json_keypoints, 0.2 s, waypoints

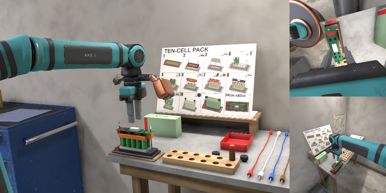R 485 187 137, 0 0 -100, 79 61 0, 37. Base. Camera 140 -806 412, 36 91 -19, 92 -38 -7
{"arm": {"points": [485.0, 186.9, 256.6, 462.3, 169.6, 136.6, 507.4, 204.2, 136.6]}, "base": [0.0, 0.0, 0.000]}

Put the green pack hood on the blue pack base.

{"arm": {"points": [526.5, 219.5, 262.5, 500.5, 199.8, 142.6, 551.9, 239.2, 142.4]}, "base": [0.2, -0.1, 0.000]}
